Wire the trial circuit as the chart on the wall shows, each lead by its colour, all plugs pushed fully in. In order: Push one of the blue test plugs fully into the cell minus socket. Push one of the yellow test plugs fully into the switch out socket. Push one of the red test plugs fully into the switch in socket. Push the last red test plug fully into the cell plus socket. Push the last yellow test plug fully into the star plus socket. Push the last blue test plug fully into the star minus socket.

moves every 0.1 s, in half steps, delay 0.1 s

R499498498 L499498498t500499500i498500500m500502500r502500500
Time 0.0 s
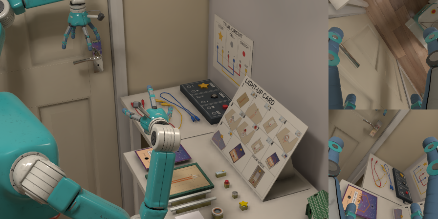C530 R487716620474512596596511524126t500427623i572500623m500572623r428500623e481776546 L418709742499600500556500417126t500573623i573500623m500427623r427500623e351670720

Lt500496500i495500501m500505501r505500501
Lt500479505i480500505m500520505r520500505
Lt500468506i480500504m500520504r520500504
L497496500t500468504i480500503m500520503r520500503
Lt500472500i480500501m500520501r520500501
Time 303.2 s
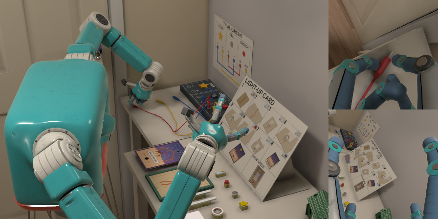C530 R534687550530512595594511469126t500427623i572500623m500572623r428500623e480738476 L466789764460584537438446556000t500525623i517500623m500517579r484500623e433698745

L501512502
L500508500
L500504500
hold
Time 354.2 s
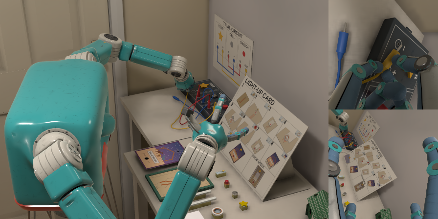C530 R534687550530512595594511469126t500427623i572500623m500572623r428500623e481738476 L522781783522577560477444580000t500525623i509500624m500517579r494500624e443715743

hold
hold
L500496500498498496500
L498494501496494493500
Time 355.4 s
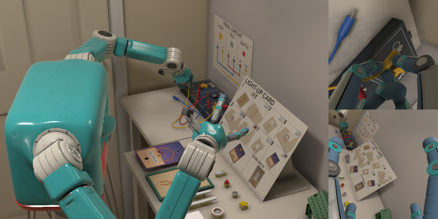C530 R534687550530512595594511469126t500427623i572500623m500572623r428500623e481738476 L522777784533581549444474579000t500525623i510500624m500517579r494500624e437712744

L497488504482480476500
L497488504480480476500
L499490503480480476500
L499492503482478476500
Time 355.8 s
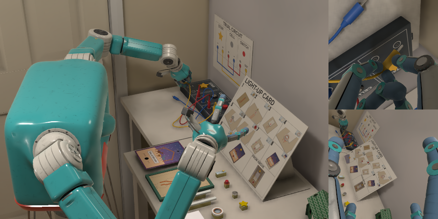C530 R534687550530512595594511469126t500427623i572500623m500572623r428500623e481738476 L522775785540581543430497572000t500525623i510500624m500517579r494500624e433711745

L501494502482478476500
L501494502482480476500
L501494502481480474500
L501494502481480474500
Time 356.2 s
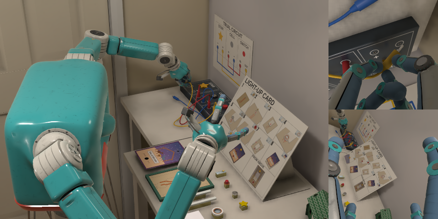C530 R534687550530512595594511469126t500427623i572500623m500572623r428500623e481738476 L523774785549578539422520559000t500525623i510500624m500517579r494500624e430713745

L501494502482480476500
L501494502482480476500
L502494499482480476500
L502494499482480476500
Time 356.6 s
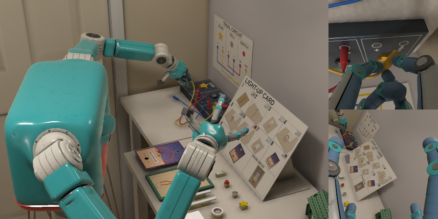C530 R534687550530512595594511469126t500427623i572500623m500572623r428500623e481738476 L523773785557573537420541543000t500525623i510500624m500517579r494500623e426716744

L501492502481478474500
L501494502482480476500
L503494501482480476500
L503494501482480476500
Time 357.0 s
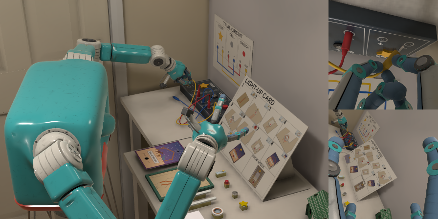C530 R534687550530512595594511469126t500427623i572500623m500572623r428500623e481738476 L524772785565567536424561524000t500525623i510500624m500517579r494500623e423721743

L503494501481480474500
L503494501481480474500
L502494499482480476500
L502494499482480476500
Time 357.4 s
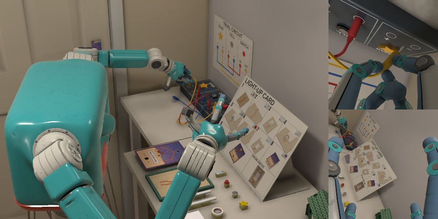C530 R534687550530512595594511469126t500427623i572500623m500572623r428500623e481738476 L525771786571559538435576504000t500525623i510500624m500517579r494500623e420729740

L503498501482478476500
L504500500482480476500
L506502499483482477500
L504502498487484480500
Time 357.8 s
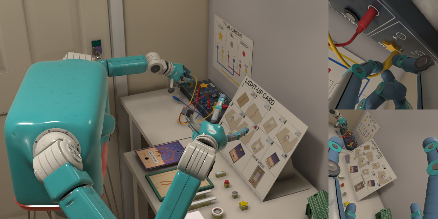C530 R534687550530512595594511469126t500427623i572500623m500572623r428500623e481738476 L526771786575551541450585484000t500525623i510500624m500517579r494500623e419739736

L502500499491488487500
L502498499493494492500
L502498499497498495500
L500500500499498498500
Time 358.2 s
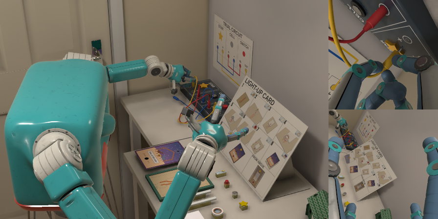C530 R534687550530512595594511469126t500427623i572500623m500572623r428500623e481738476 L526771785577548543458588477000t500525623i510500624m500517579r494500623e420743733

hold
hold
L497502499499500498500
L498506501496500497500
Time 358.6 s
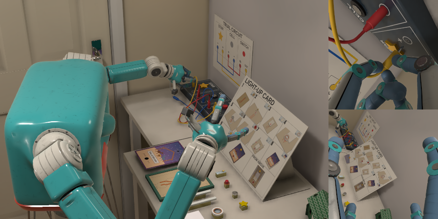C530 R534687550530512595594511469126t500427623i572500623m500572623r428500623e481738476 L526772785577548543458588477000t500525623i510500624m500517579r494500623e420744733

L496510502
L499508503497500499500
L498504501497500499500
hold
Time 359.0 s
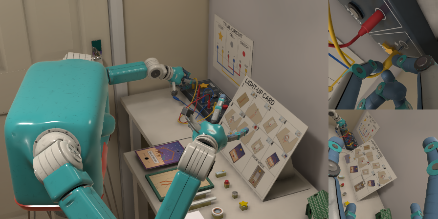C530 R534687550530512595594511469126t500427623i572500623m500572623r428500623e481738476 L526774786577548542459588474000t500525623i510500624m500517579r494500623e420744732

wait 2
L501498502
L502498504
L502500504
hold
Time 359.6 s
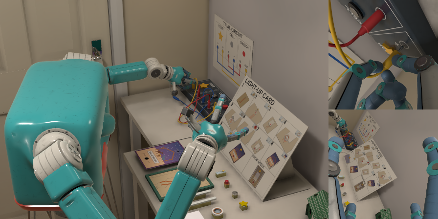C530 R534687550530512595594511469126t500427623i572500623m500572623r428500623e481738476 L527774786577548542459588474000t500525623i510500624m500517579r494500623e421743733

L500504500
L500506500
L500504500
hold
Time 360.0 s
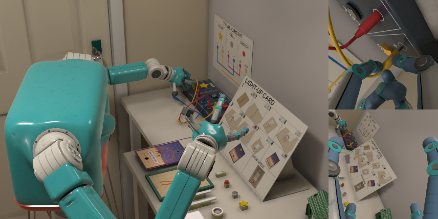C530 R534687550530512595594511469126t500427623i572500623m500572623r428500623e481738476 L527775787577548542459588474000t500525623i510500624m500517579r494500623e421744732

hold
L499504498
L499506498
L498506501
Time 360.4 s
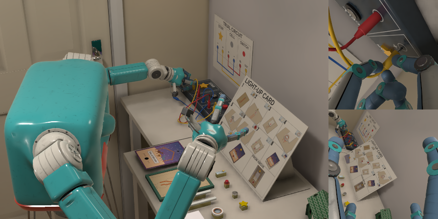C530 R534687550530512595594511469126t500427623i572500623m500572623r428500623e481738476 L527776786577548542459588474000t500525623i510500624m500517579r494500623e421744732

hold
hold
hold
L498510501
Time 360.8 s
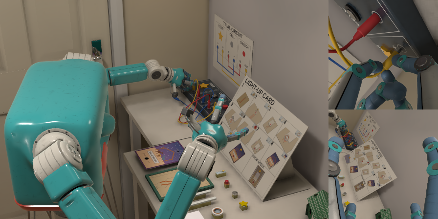C530 R534687550530512595594511469126t500427623i572500623m500572623r428500623e481738476 L527776786577548542460588475000t500525623i510500624m500517579r495500623e421744732

L497514499
L497514499
Lr498500500
Lr497500500
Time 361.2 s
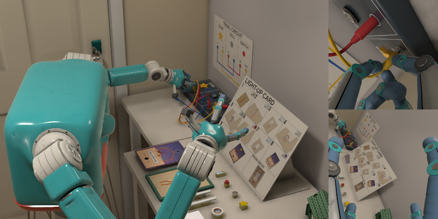C530 R534687550530512595594511469126t500427623i572500623m500572623r428500623e481738476 L527777786577547542460588475000t500525623i510500624m500517579r494500623e421745732

Lr496500500
Lr498500499
Lr501500498
Lr504500498
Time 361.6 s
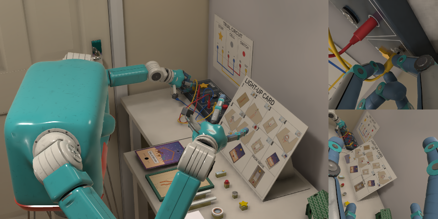C530 R534687550530512595594511469126t500427623i572500623m500572623r428500623e481738476 L527777786577548542460588475000t500525623i507500623m500517579r490500623e421745732

Lr508500498
L497510499
L497516499
L497522499r503500500
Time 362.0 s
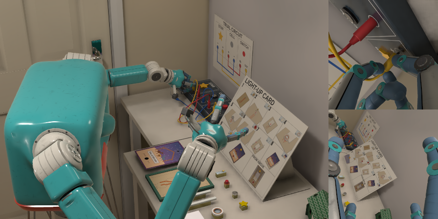C530 R534687550530512595594511469126t500427623i572500623m500572623r428500623e481738476 L527778786578547542460588475000t500525623i508500623m500517579r492500623e421745732

L496526497r504500499
L496526497r505500499
Lr507500497
Lt500503501r509500496
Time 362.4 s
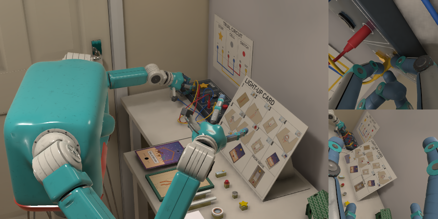C530 R534687550530512595594511469126t500427623i572500623m500572623r428500623e481738476 L526780786577548542460588475000t500522622i507500623m500517579r491500625e421746731

Lt500505501r510500494
Lt500504501i506500500r497500499
Lt500505501i508500500r492500500
Lt500507502i508500500r492500500
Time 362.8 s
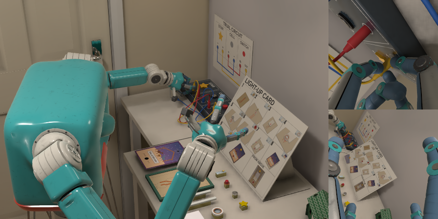C530 R534687550530512595594511469126t500427623i572500623m500572623r428500623e481738476 L526780786577548542459588475000t500521622i511500623m500517579r490500623e421746731

Lt500509503i508500500r491500501
Lt500511503r495500501
Lt500513503i502500500r498500501
Lt500513503
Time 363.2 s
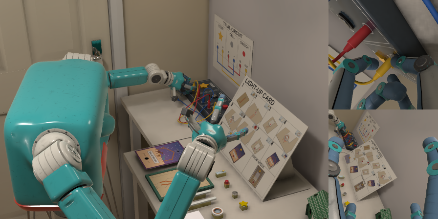C530 R534687550530512595594511469126t500427623i572500623m500572623r428500623e481738476 L526780786577548542459588475000t500524622i518500623m500517579r482500624e422746731

Lt500513503r501500501
hold
Lt500511503r501500500
Lt500510503
hold
Lt500508502
Lt500508502
L501506502500500504500t500507502
L501502502500500509500
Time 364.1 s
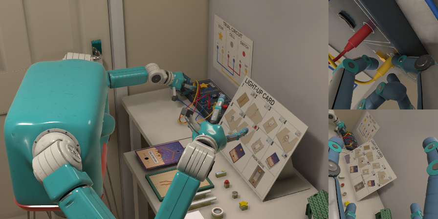C530 R534687550530512595594511469126t500427623i572500623m500572623r428500623e481738476 L527780786577548542459588475000t500524623i518500623m500517579r483500625e422746731

L503494501501500511500t500506502
L503490501502500512500t500505501
L503486501502500512500t500503500
L503484501502500512500t500498499
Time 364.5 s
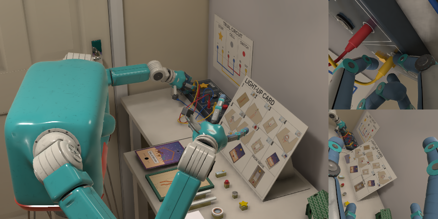C530 R534687550530512595594511469126t500427623i572500623m500572623r428500623e481738476 L527779786572554542451584476000t500528624i518500623m500517579r483500625e424743733

Lr499500499
L500494500
hold
Lt500499500r499500499
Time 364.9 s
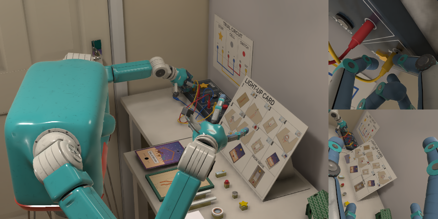C530 R534687550530512595594511469126t500427623i572500623m500572623r428500623e481738476 L528777786570557543448582476000t500525623i518500623m500517579r483500624e424742734

hold
L501498502i501500501
Lr499500500
L501496502
hold
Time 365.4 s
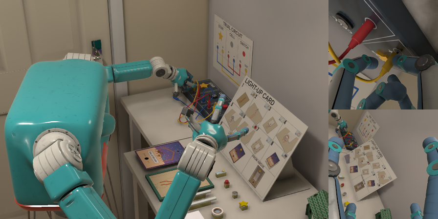C530 R534687550530512595594511469126t500427623i572500623m500572623r428500623e481738476 L528777786570557543448582476000t500525623i519500624m500517579r482500623e425742734

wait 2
L500498500i492500500r508500500
hold
Li492500500r508500500
Li492500499r507500499
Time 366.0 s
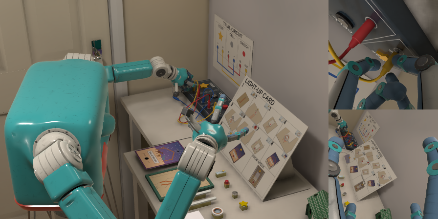C530 R534687550530512595594511469126t500427623i572500623m500572623r428500623e481738476 L528777786570557543448582476000t500525623i512500624m500517579r488500624e425742734

hold
Lr504500499
Li494500498r506500499
Li492500497r508500498
Li490500496r510500496
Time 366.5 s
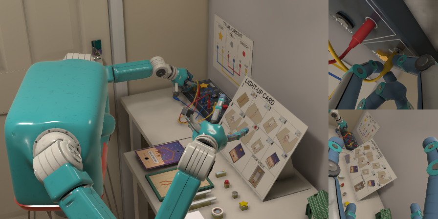C530 R534687550530512595594511469126t500427623i572500623m500572623r428500623e481738476 L528777786570557543448582476000t500525623i509500624m500517579r491500624e425742734

Li489500494r512500494
Li488500493r513500493
hold
L498500501
L497506499
L497514499
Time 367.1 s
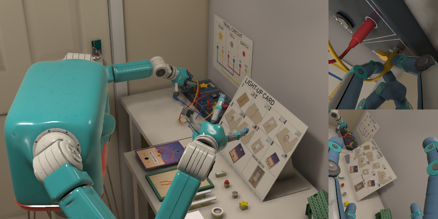C530 R534687550530512595594511469126t500427623i572500623m500572623r428500623e481738476 L528777786570557543448582476000t500525623i508500624m500517579r492500625e425742734

L495522498
L493526499i498500498r502500497
L493526499i496500498
Li495500497r503500497
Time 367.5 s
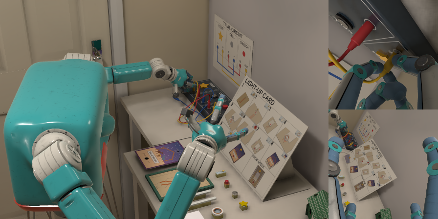C530 R534687550530512595594511469126t500427623i572500623m500572623r428500623e481738476 L528779786571556543449583477000t500525623i508500623m500517579r491500623e425743733

Li494500497r506500496
L496516500i494500497r509500496
Li493500498r511500496
L496510500
L497504499
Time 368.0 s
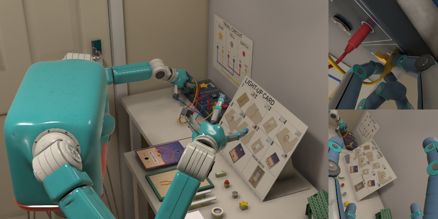C530 R534687550530511595594511469126t500427623i572500623m500572623r428500623e481738476 L528779786571556543449583477000t500525623i507500624m500517579r491500624e425743733

L500498500
L500492500
L500492500
Li499500499r503500499
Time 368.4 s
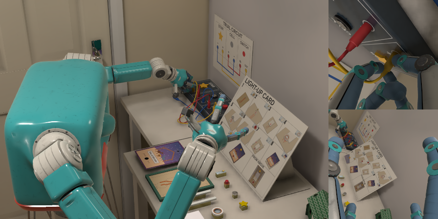C530 R534687550530512595594511469126t500427623i572500623m500572623r428500623e481738476 L528778786570557543448582476000t500525623i508500624m500517579r491500624e425742734

Li498500498r505500498
Li498500497r507500496
Li497500497r510500495
Li495500496r512500493
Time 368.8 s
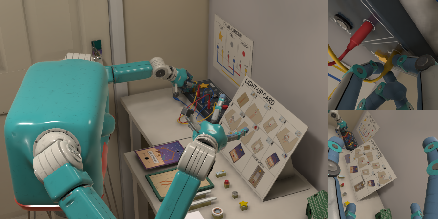C530 R534687550530512595594511469126t500427623i572500623m500572623r428500623e481738476 L528778786570557543448582476000t500525623i508500623m500517579r491500624e425742734

Li508500500r497500499
Lr492500500
Li508500500r492500500
Li505500501r491500501
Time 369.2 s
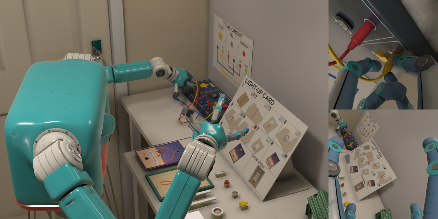C530 R534687550530512595594511469126t500427623i572500623m500572623r428500623e481738476 L528778786570557543448582476000t500525623i515500623m500517579r487500623e425742734

Li502500501r496500501
Lr499500500
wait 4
L496492497501500502500
L493484495500502504500
